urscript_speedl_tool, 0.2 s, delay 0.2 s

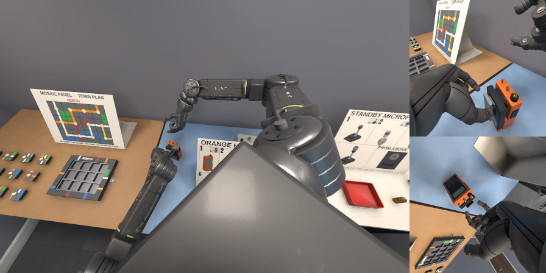R -163 511 381, -91 41 -9, 36 65 -67, 20, tips 13 17 104, 13 62 106, 6 37 62, -8 34 56, -18 33 50. L -177 613 307, 25 84 49, 91 -2 -42, 24, tips 15 -14 104, 13 -65 105, 5 -37 56, -9 -35 48, -19 -34 45. Base. Head -45 57. Camera 737, 0 84 54, 100 0 0

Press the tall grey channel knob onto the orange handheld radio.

speedl(in_tool([0.000, 0.000, 0.000, 0.00, 0.00, 0.00]), a=5) # right
rq_move(192) # right
set_thumb([0.000, 0.000, 0.000]) # right
set_index([0.000, 0.000, 0.000]) # right
set_middle([0.000, 0.000, 0.000]) # right
set_ring([0.000, 0.000, 0.000]) # right
set_little([0.000, 0.000, 0.000]) # right
speedl(in_tool([-0.001, 0.001, -0.005, 0.00, 0.00, 0.00]), a=5) # left
rq_move(174) # left
set_thumb([-0.005, -0.003, 0.000]) # left
set_index([0.000, 0.000, 0.000]) # left
set_middle([0.000, 0.000, 0.000]) # left
set_ring([0.000, 0.000, 0.005]) # left
set_little([0.001, 0.003, 0.006]) # left
set_base([0.000, 0.000, 0.00])
set_head([0.00, 0.00])
